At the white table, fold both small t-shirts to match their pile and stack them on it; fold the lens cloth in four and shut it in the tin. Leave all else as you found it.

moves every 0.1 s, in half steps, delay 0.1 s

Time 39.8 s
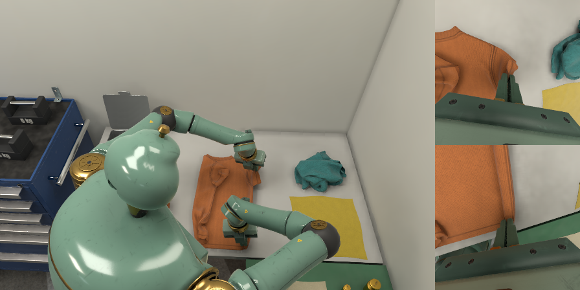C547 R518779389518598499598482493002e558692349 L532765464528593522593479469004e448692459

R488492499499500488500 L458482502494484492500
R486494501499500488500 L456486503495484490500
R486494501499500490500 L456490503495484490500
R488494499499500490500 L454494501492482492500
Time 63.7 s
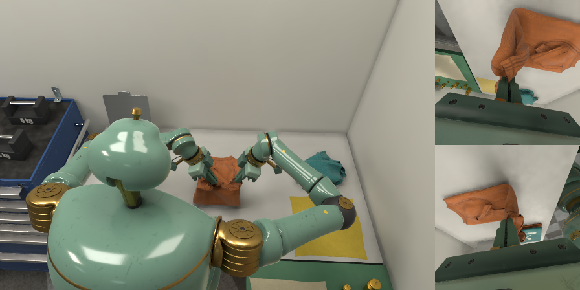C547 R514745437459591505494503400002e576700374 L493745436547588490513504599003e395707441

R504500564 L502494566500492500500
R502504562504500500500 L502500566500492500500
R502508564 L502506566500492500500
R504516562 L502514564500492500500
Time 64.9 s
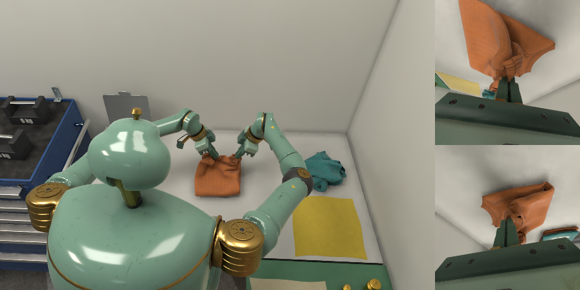C547 R516761475458590507494505400002e552704400 L495760476548588495496508600003e408708438

R502552536 L500554536500492502500
R502548530502502498500 L500550528500492500500
R503542522 L501546520500492500500
R501532514 L501534512
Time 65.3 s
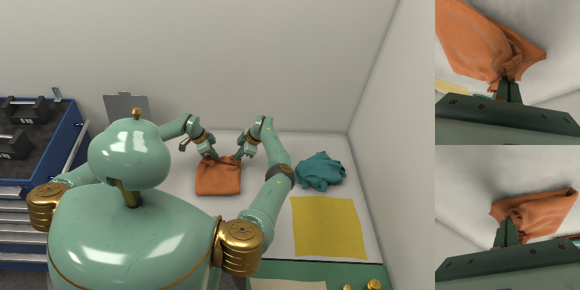C547 R516771481458591508494506400002e541706406 L495771482548588497490508599003e417710435

R502524508502500500500 L500524508
R500512504 L500512504500498500500
hold
hold
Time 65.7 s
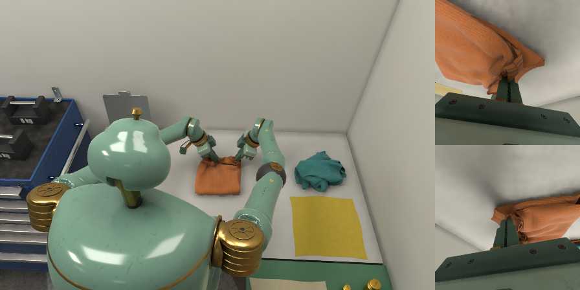C547 R516774482458590508494507400002e537707407 L495774484548588498489508599003e420711433

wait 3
L498498500
R498498498
hold
hold
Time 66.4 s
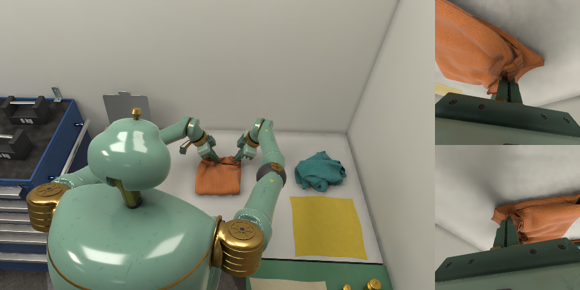C547 R516774482458590509494507400002e537707407 L495774484548588498489508599003e420711433

R500498500
hold
hold
hold
R500498500500500498515 L500500498500500500514
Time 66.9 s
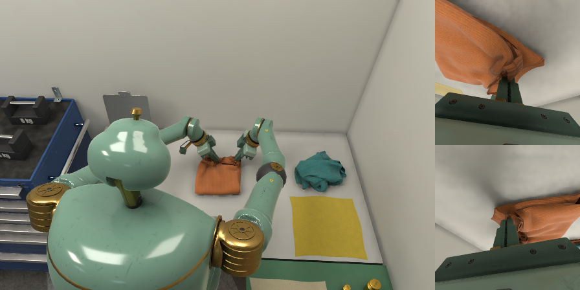C547 R516774482458590508494507400002e537707407 L495774484548588498489508599003e420711433

R500498498500500498510 L500500498500500500509
R498500498502500500507 L500498500500500500507
R500500498
R500496500 L500496498
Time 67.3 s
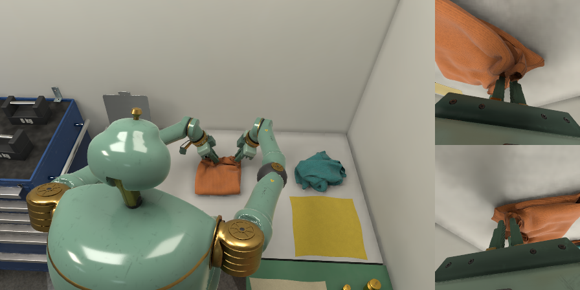C547 R516774482459591509494507400024e538707407 L495774484548588498489508599012e421710433

hold
R498496500 L498496500
R500498504504500500500 L500498506504500500500
R499498510508500500500 L501498512510500501500
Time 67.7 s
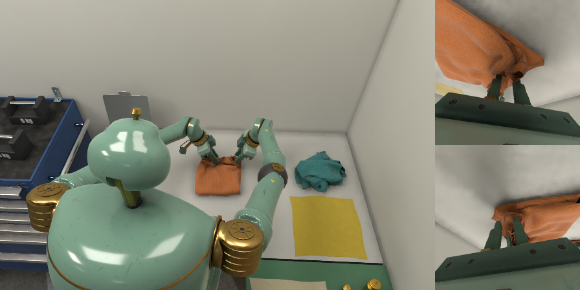C547 R516774483459590510494508400024e538707407 L495774484548588498489508599024e420710433

R501498516516500499500 L501498518518500499500
R501494522522500497500 L501496524524500497500
R503488522522500499500 L501488522524500497500
R505478518520500499500 L497476518522498499500e467508508
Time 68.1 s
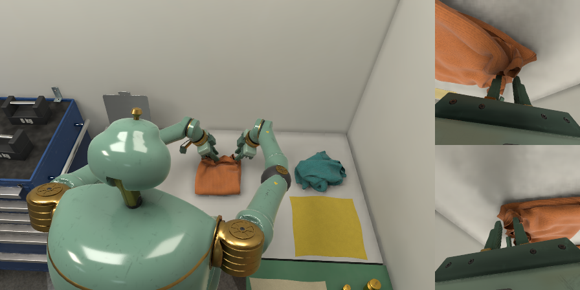C547 R516773487459589521494520402024e542709404 L495773488548587510489494599024e415712435

R508460504514500499500 L492456506514498499500
R511442487 L488440491506500498500
R512442467500500500500 L484442473500502500500
R515454451496500502505 L481452455498504502505
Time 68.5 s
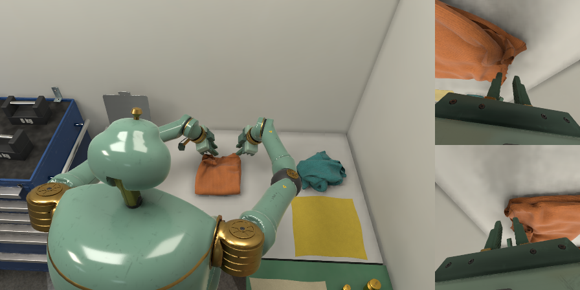C547 R518763487460587528494528404024e552706399 L493764488549585518488486598024e405710438

R514468439492500502500 L481464443498506504500
R510478430490500501504 L484474435498508506507
R508486426488500499500 L484484429496510506500
R506490426486500499505 L484488429496510506504
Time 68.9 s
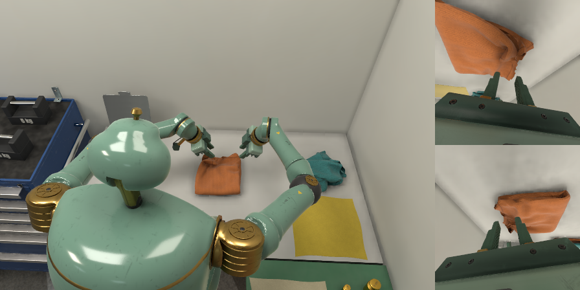C547 R521757473460589524494524403032e564704389 L489757476547587515493486599033e395708440

R504492426486498501500 L484490427496510508500
R505496424486498501503 L486492427496510508503
R504498432488500501500 L490496433494510508500
R504498440488500501500 L489498441494510506500
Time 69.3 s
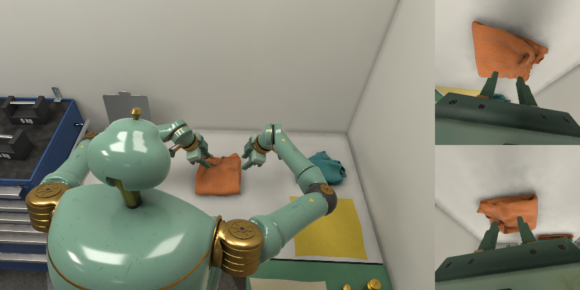C547 R522755458460590516494515401040e571703381 L486755461543590510501489599040e391706441

R503500454490500499500 L491500455496508504500
R502500468494500500500 L494500470498504504500
R499500482 L497500482
L500498492500502500503
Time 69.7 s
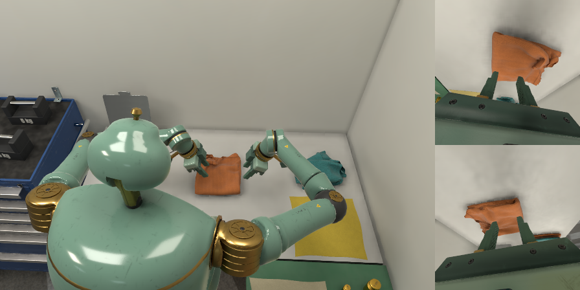C547 R523755449460591512494510401040e574702377 L484756452541591506505491599040e390706441

R500500498498500500500 L500498498500502500500
hold
hold
hold
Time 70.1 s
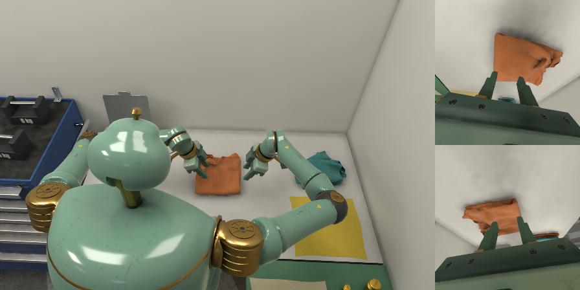C547 R523756449460591511494509401040e574702377 L484755452541591506506491599043e390706441

R482512493496496498500 L487512487494496502500
R465526486490492497500 L475528476490494503500
R461534484488492497500 L471538474490494503500
R467540484490494497500 L477542475490494503500
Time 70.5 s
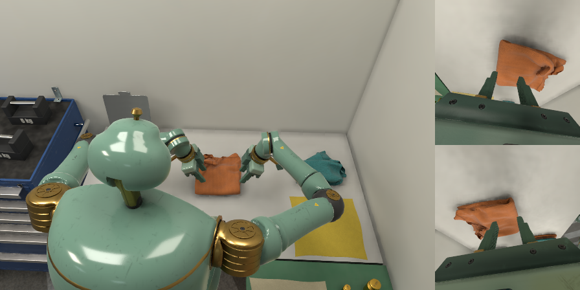C547 R517760447461592504498503400040e571704380 L480761448539592502503497600043e387709440

R477546489494496498500 L485548481
R486552493496498498500 L491552489496498502500
R494552498 L494554496
R498550500 L498550498
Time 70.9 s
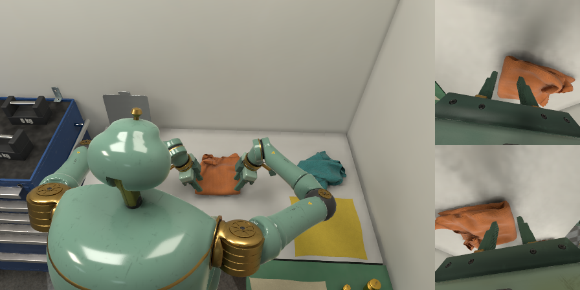C547 R514771445463593500500500400040e568708382 L478772446538593499501501600043e386715437

R500530500 L498530498
R500512498
hold
L500498500
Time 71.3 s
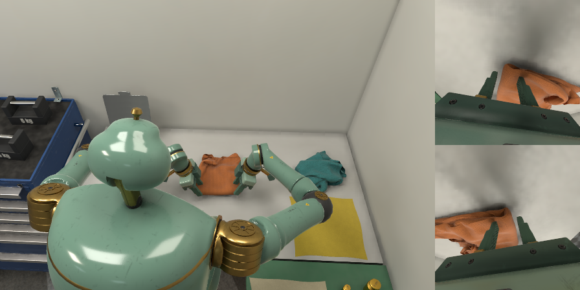C547 R514776445463593500500500400040e567710382 L478776445538593499501500600043e386717436

hold
L500500500
R500506500 L500506498
R500512500 L500512496
R500516500 L500516496
R498516500 L500514496
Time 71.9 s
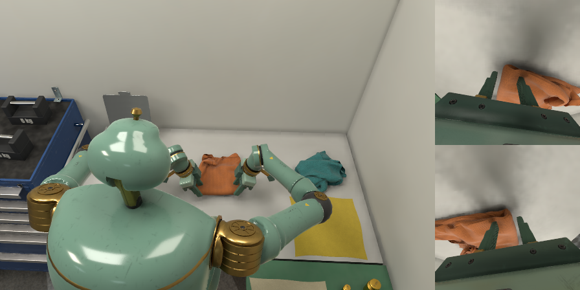C547 R514777445463593500500500400040e566711382 L478778445538593499501500600043e386718436

R498514500 L500510498
R498508500 L502506498
R498504500 L502506498
R498504500 L502506498
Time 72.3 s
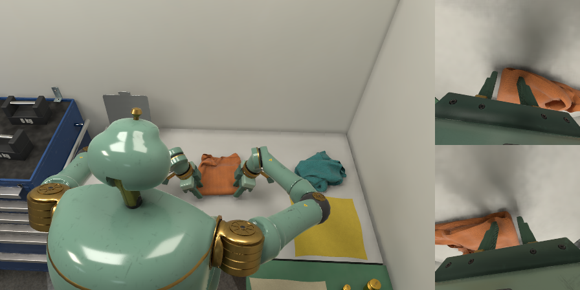C547 R513780446463593500500500400040e566713383 L478780445538593499501500600043e387719435

R498504500
R498504500
R498504500 L500504500
hold
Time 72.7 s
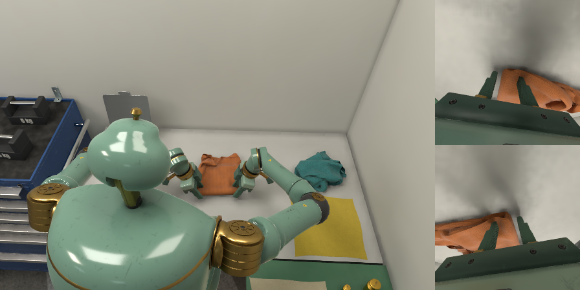C547 R513781446463593500500500400040e565713383 L479780445538593500501500600043e387719435

L502504498
R498504498
hold
R498504500500500500497 L500506500500500500494
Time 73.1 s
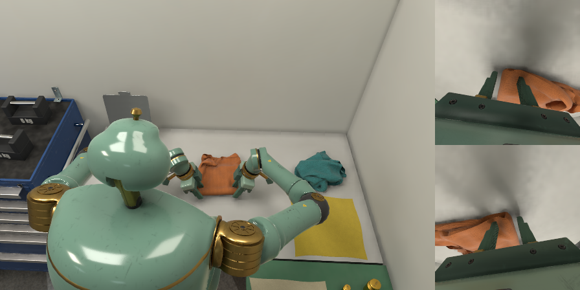C547 R513781446463593500500500400040e565713383 L479780445538593500501500600043e387719435

hold
R500504502498500500495 L500504502498500500492
R500504502 L500506502
R498506502500500500495 L500506502498500502494
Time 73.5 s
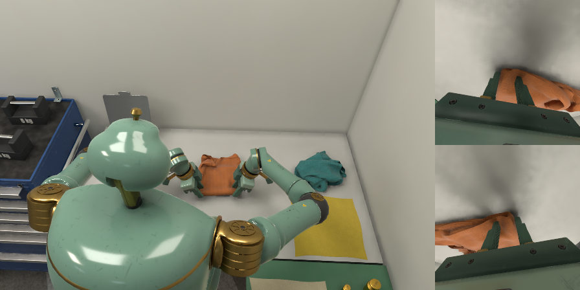C547 R513781446463593500500500400032e565713383 L479780445538592500501500600033e387719435

R500506502 L500506502
R500504502498500500495 L500506502500500500496
R500506504
R498506504498500500495 L500506502498500500495
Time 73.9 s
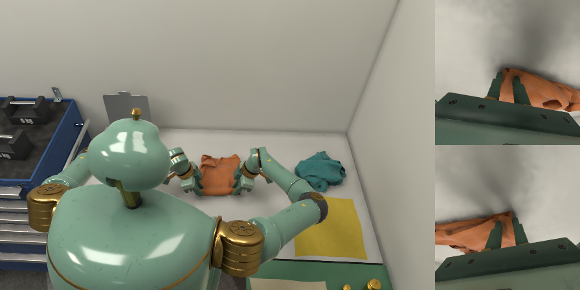C547 R513781447463593500500500400023e564713384 L479780446538592500501499600024e387719435

L500506504
R500506502500500500495 L500506504498500502494
hold
R500506502498500500495 L500506504500500502495
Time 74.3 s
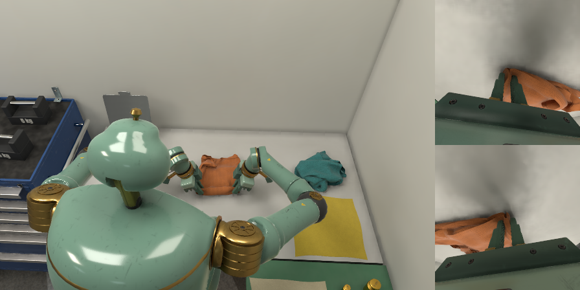C547 R513781447463593501500501400014e564713384 L479780447538593499501500600014e388719435

R500506504
R500506504500500500497 L498506504500500500497
R500506504500500500500 L498506506
L500508506
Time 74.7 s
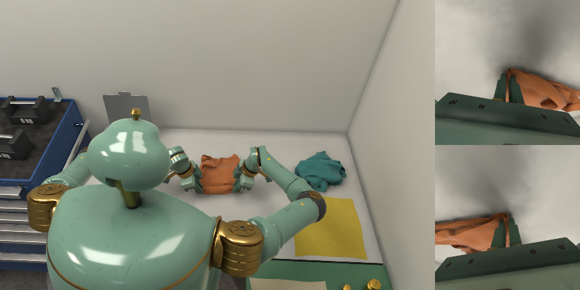C547 R513781448462593500500500400008e564713385 L479780447538593500501500600007e387719435

R502506504
L500506504
hold
R500506502
